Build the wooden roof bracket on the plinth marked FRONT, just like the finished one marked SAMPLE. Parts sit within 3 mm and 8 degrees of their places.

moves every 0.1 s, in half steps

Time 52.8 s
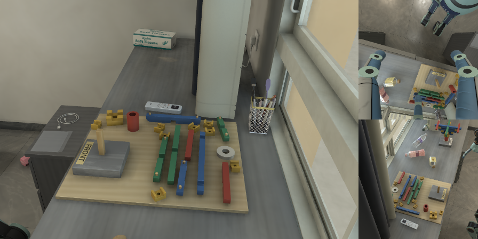C532 R386581391500600500530500595142t500418647i571541647m429541647e310513434

hold
B501501500
B505505499
B509510497
B514516495
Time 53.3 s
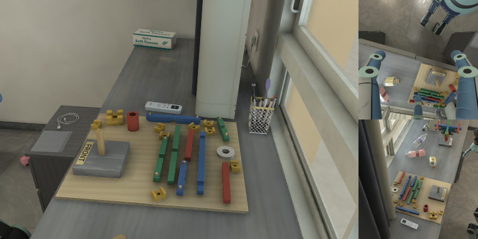C532 R388581392500600500531500595142t500418647i571541647m429541647e313513435

B518521494
B522525493
B525528492
B528530491
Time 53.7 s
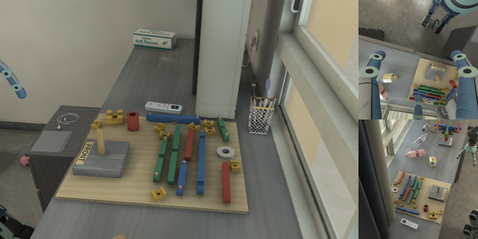C532 R399581398500600500533500595142t500418647i571541647m429541647e325513443

B530533490
B532536489
B532536489
B533537489
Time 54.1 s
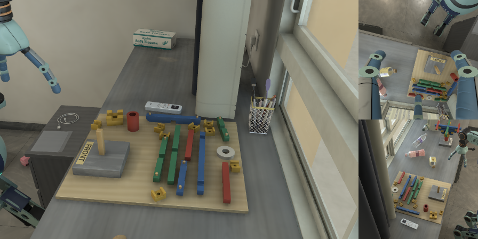C532 R416581405500600500536500593142t500418647i571541647m429541647e343513452

B532536489
B531534490
B529532491
B527530491
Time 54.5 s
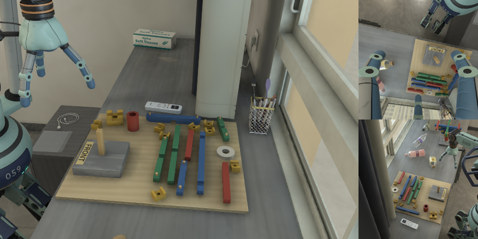C532 R433581412500600500539500592142t500418647i571541647m429541647e361513462

B524527492
B521523493
B517519494
B513515495
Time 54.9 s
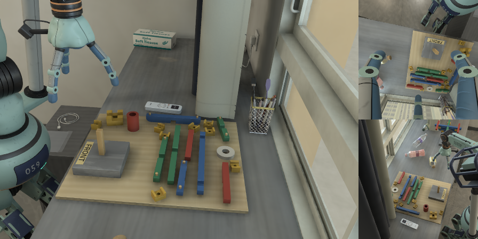C532 R444581417499600500541500591142t500418647i571541647m429541647e374513468

B508509497
B504504499
hold
hold
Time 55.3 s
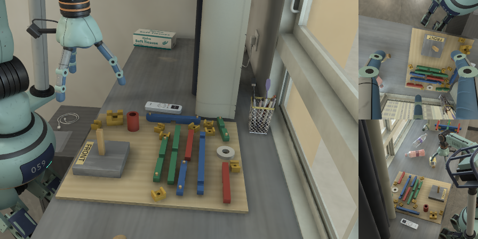C532 R447581418499600500541500591142t500418647i571541647m429541647e377513469

hold
hold
R513496506t500509500i492495500m508495500
R529496512t500512500i490494500m510494500
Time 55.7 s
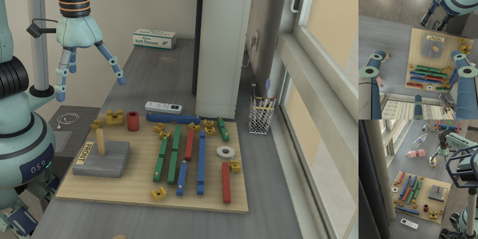C532 R448580418500600500541500591142t500420647i569540647m431540647e377513469

R551512523t500511500i490495500m510495500
R571532530500502500500t500508499i491495499m509495499
R580544533t500506500i491495500m509495500
R582550533t500505500i491494500m509494500
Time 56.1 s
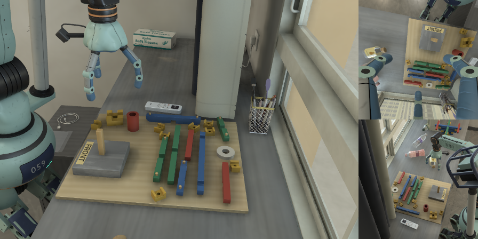C532 R462586424499600499542501591114t500433647i556532647m444532647e385514464

R580554535t500506500i490494500m510494500
R582556535500502498500t500507500i490494500m510494500
R580558535t500508500i490495500m510495500
R578558533t500508500i490494500m510494500
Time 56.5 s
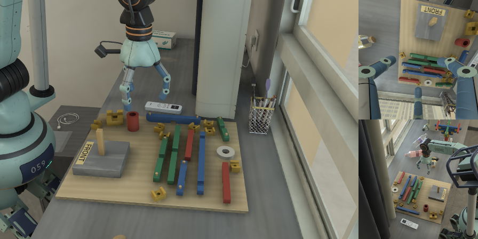C532 R479598432498600499543501590092t500441647i545526647m455526647e399519459

R578558533t500508500i496498500m504498500
R580560533502502498500t500508500i496497500m504497500
R578562533t500509500i497498500m503498500
R578562533501502496500t500502500i499499500m501499500
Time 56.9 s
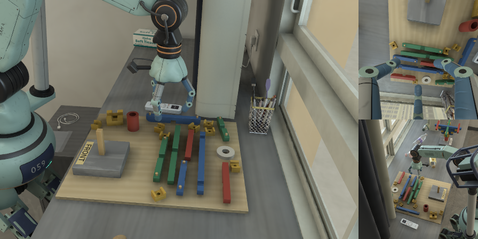C532 R496611439498600500543501590076t500451647i539522647m461522647e414526458

R576562533t500508499i487493497m513493497
R574562532t500505500i498499500m502499500
R575562530500502498500t500510499i489494498m511494498
R576564533t500501500i505503501m495503501
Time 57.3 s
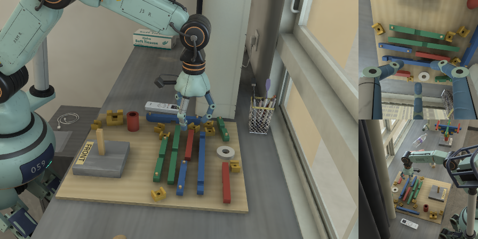C532 R512624446499600500544500590061t500459646i532519646m468519646e430537458

R576568533
R573566530
R569562528500502498500
R563558527
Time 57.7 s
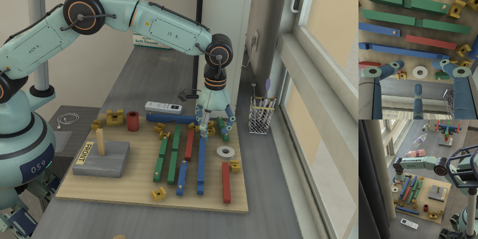C532 R528638453499600500545501589068t500458646i536521647m464521647e444553461

R554554521
R540544516
R527534512
R517522506
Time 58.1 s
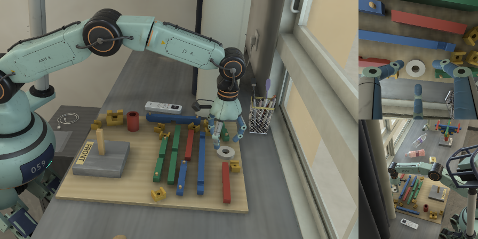C532 R537648457499600500545500589068t500458646i537521647m463521647e452567463

R510514503
hold
R500502500
hold
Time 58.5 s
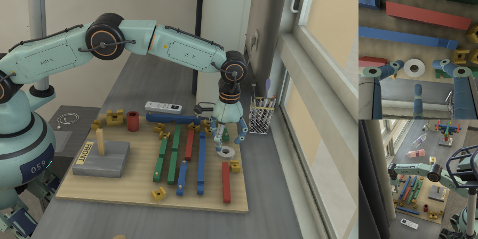C532 R538650457500600500545500589068t500458646i537521647m463521647e453569463

hold
hold
R503506496
R505512495
R507516493
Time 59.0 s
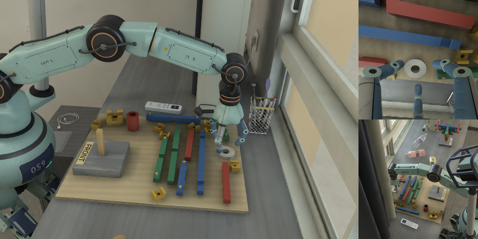C532 R539652457500600500545500589068t500458646i537521647m463521647e454570463

R507514493
R507514491
R507514491
R505518495
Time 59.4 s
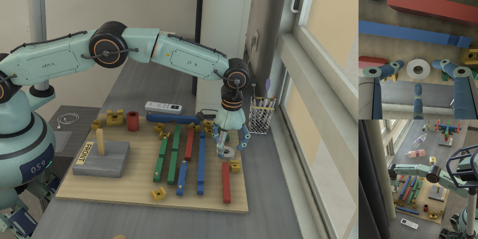C532 R540655455500600500545500589068t500458646i537521647m463521647e455574462

R502520498
R500518500
R500516500
hold
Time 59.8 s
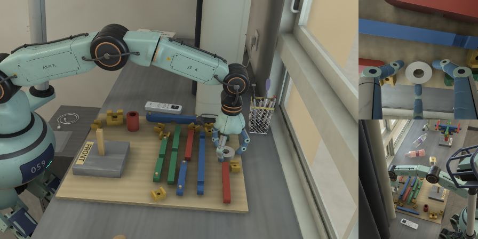C532 R540658455500600500545500589068t500458646i537521647m463521647e456576462

hold
R500500500
hold
Rt500505500i496498500m504498500
hold
Ri496498500m504498500
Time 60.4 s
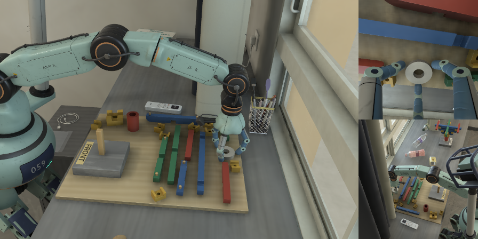C532 R540658455500600500545500589061t500462646i534520647m466520647e456576462

Rt500504500i496497500m504497500
Rt500504500i496497500m504497500
Rt500504500i496497500m504497500
Rt500504500i496498500m504498500
Rt500504500i499500500m501500500
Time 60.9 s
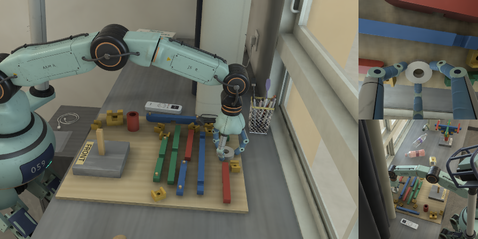C532 R540658455500600500545500589053t500467647i531517647m470517647e456576462

Rt500502500i496498499m504498499
Rt500505498i491495497m509495497
R500498500t500505498i490494497
R496484499500502500500i491495497
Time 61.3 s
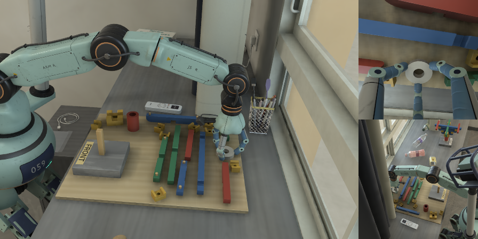C532 R540658455500600500545500589050t500467646i530517646m471516646e456576462

R490468499
R466458495500506500500
R441452492500510500500
R422452491500512500500
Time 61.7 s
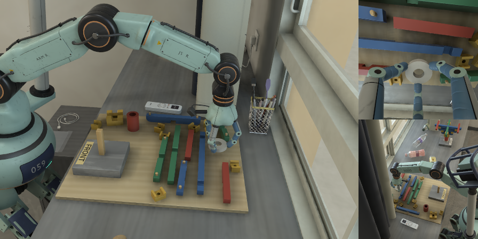C532 R531649454501600500550500586050t500467646i530516646m471516646e450563461

R413454490500512500500
R409460488500514502500
R409464488502514502500
R409466490502514502500
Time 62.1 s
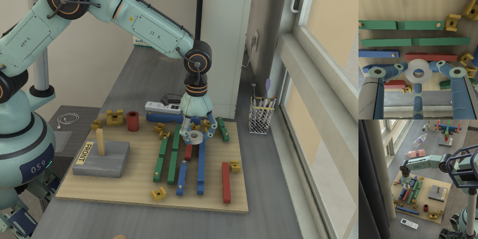C532 R512640451501600500559499581050t500467646i530516646m471516646e435542460

R409468490500514502500
R405468487500516502500
R405470487500516502500
R407472487500514502500
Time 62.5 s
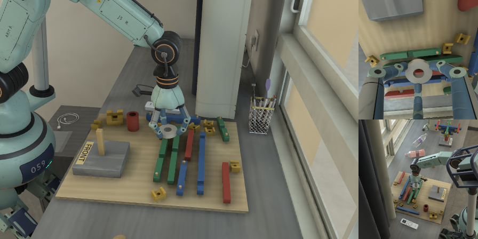C532 R491634449501600500568499574050t500467646i530516646m471516646e418528459

R405474487500514502500
R407476487502514502500
R407476487501514504500
R405478487499516504500
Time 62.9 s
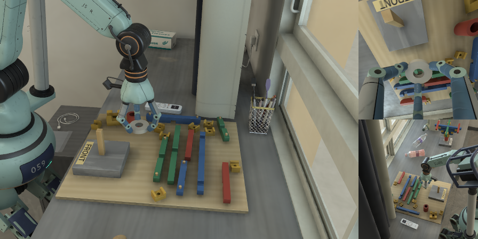C532 R470628446501600500575499566050t500467646i530516646m471516646e400519461

R407480489500516502500
R411484490500514502500
R419488489500512502500
R431492491500510502500
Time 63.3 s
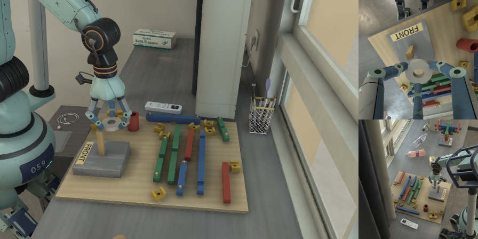C532 R452625444501600500582499558050t500467646i530516646m471516646e383514464

R445496492500508502500
R462500495500506502500
R478504497500504502500
R488506498
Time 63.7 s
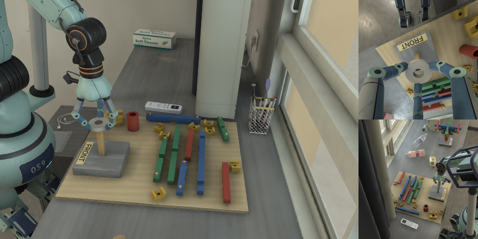C532 R444626443500600500584500554050t500467646i530516646m471516646e377513467

hold
hold
hold
R500502500
hold
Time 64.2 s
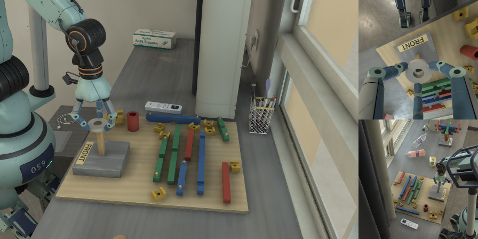C532 R444626443500600500584500554050t500467646i530516646m471516646e377513467

hold
hold
R503506496
R505514497
R503516496498502500500
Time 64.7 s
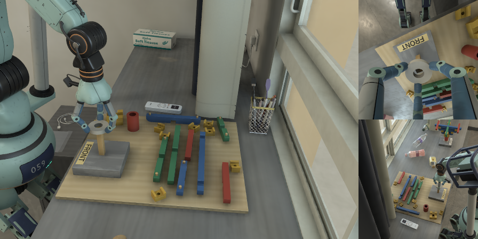C532 R444628442500600500584500554050t500467646i530516646m471516646e378513466

R500516498
R500522500500500500500
R500532500
R500546500m508497498
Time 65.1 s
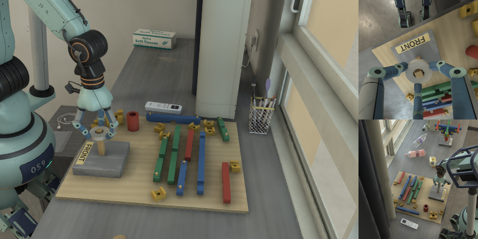C532 R444634442500600500584500554050t500467646i530517646m471516646e382514465

R500556500
R500562500
R500558500
R500546500
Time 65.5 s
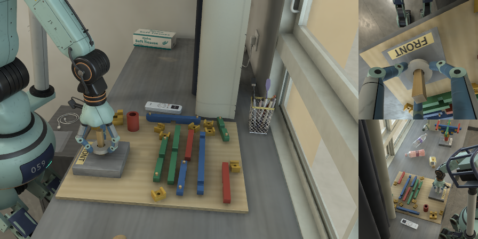C532 R444647442500600500584501554050t500467646i530516646m471516646e391516461

R500534500
R500520500
R500512500
hold
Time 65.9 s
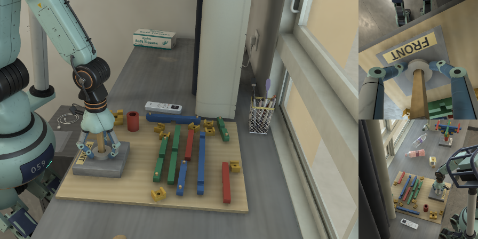C532 R444651442500600500584500554050t500467646i530516646m471516646e396518460

hold
Rt500504499i494497499m506498499
Rt500501500i498499500m502499500
Rt500499500i501501500m499501500
Rt500497500i503502500m497502500
Rt500495500i505503500m495503500
Rt500494500i506504500m494504500
Rm494504500
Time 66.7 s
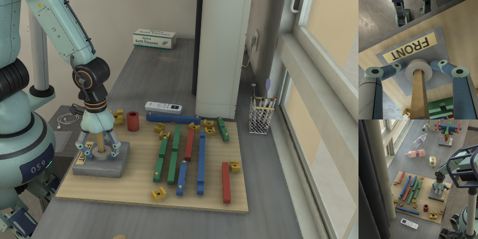C532 R444651442500600500584500554060t500461646i533519646m467519646e396518460

Ri506504500m494504500
Ri505503501
Ri504503501m497502501
hold
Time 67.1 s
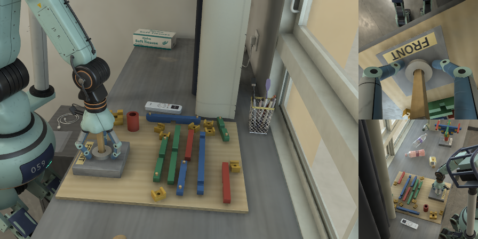C532 R444651442500600500584500554067t500460646i536521646m463521646e396518460

R500498500t500502500i499500500m502499500
R500494500t500505499i493496499m507496499
R500476500t500507499i490494498m509495498
R502452502t500498500i500500501m500500501
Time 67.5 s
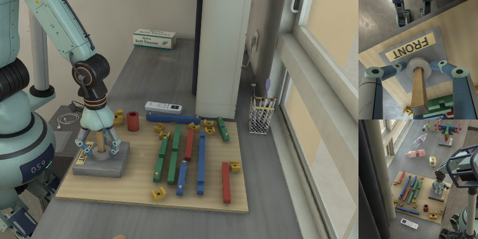C532 R444647442500600500584500554054t500465645i530517645m469518645e394517461

R503426506m497502501
R504410513
R509414525500502500500t500498501i502501500
R513432540500504500500
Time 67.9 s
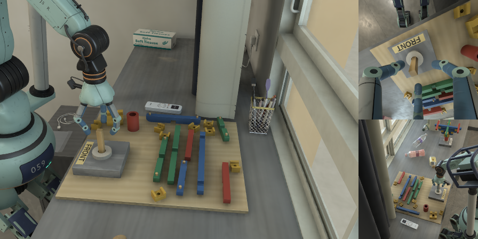C532 R446629446501600499585500553064t500460646i535520647m465520647e380514465

R523458556502506502500
R528478573502508502500
R532500579502510500500
R531514583502510500500
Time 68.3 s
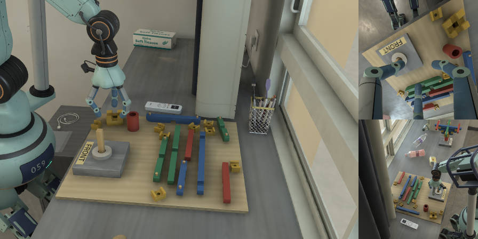C532 R452625462500600499588501548064t500460647i535520647m465520647e379513465

R531526585502508500500
R531534583502508498500
R530538577502508498500
R526540572502508500500
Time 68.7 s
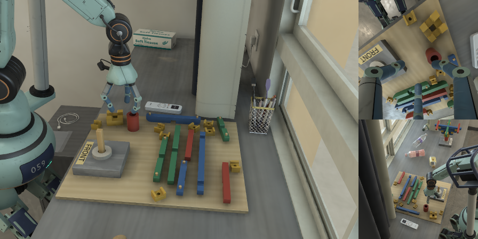C532 R458633479500600499591501542064t500460647i535520647m465520647e390515465

R522538560502506500500
R518536545502504498500
R512528530502504498500
R506520517
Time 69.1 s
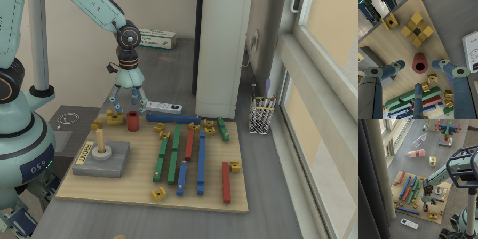C532 R462639488500600499592501539064t500460647i535520647m465520647e399518468

R503512506
R502508502
hold
hold
hold
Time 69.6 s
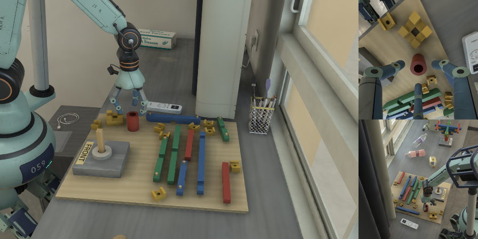C532 R462641488500600500592500539064t500460647i535520647m465520647e401519469

R500506502t500506500i496498500m504497500
R500512502
R502516500i496498500m504497500
R502518500t500502499
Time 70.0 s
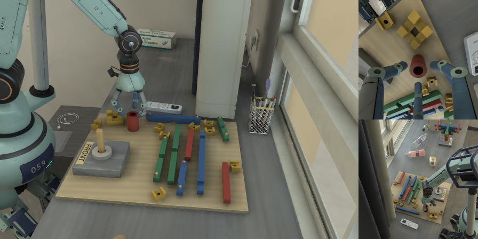C532 R462643489500600500592500539055t500465647i531518647m469517647e402519469

R500524500t500506498i493496498m507496498
R500528500t500501500i498499500m501500500
R500524500
R500516500t500497501i502501501
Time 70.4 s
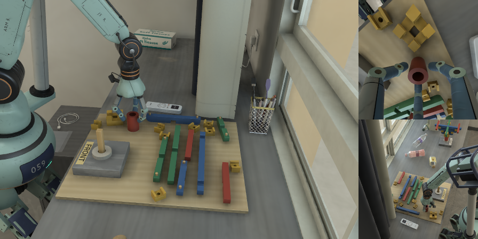C532 R462649489500600500592500539050t500467646i529517646m471517646e406521470

hold
hold
hold
Rt500505500i496498500m504498500
hold
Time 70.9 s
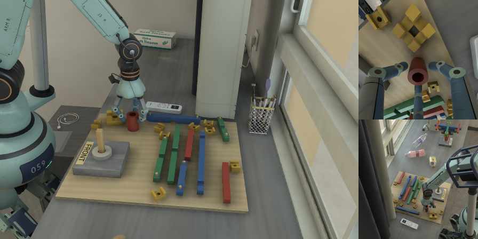C532 R462649489500600500592500539048t500468647i528516647m472516647e407521470

Rt500505500i496497500m504498500
Rt500505500i496497500m504497500
Rt500505500i496497500m504497500
Rt500505500i496498500m504497500
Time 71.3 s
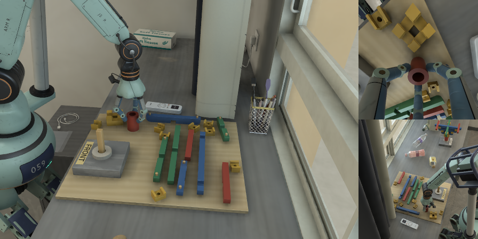C532 R462649489500600500592500539038t500474647i523513647m476514647e407521470

Rt500500499i496498500m501500500
Rt500503499i497498499m504498499
Rt500507497i492496496m509495496
Rt500510497i490494495m512493495
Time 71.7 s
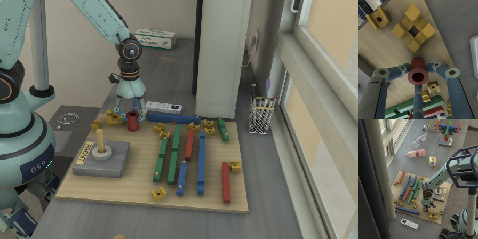C532 R462649489500600500592500539036t500474646i522513646m477513647e407521470

R498492500t500508497i492495496m509494496
R498474498t500507498i493495497
R492454483500502500500
R485438460500504500500
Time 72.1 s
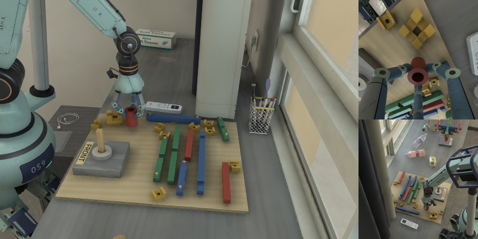C532 R461642486500600500592500538036t500474647i522512646m477513646e402519469

R478432442500506500500
R473434434500508500500
R473440432500508502500t500509497i491494497m510494496
R472444427500508502500t500510496i490494496m512493495
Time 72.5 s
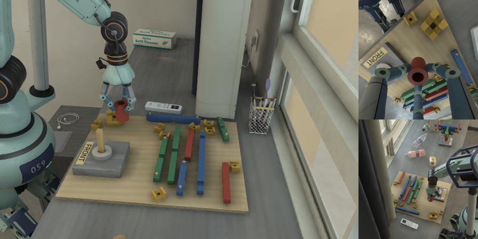C532 R455628472500600501594500533035t500475647i522512646m477513646e386515465

R472446424500508500500i489493495
R470450423498508500500t500510496m512492495
R470456423498508502500
R472462426498508502500
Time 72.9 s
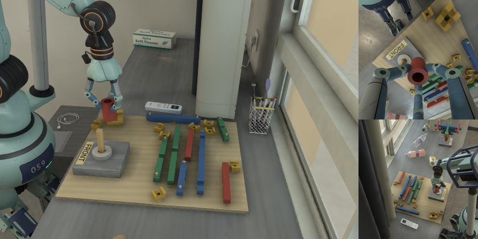C532 R449618456500600501596499527035t500475646i522512646m477513646e374513466

R475472432498508502500
R476482440498506502500
R482494455498504502500
R488504468498504500500
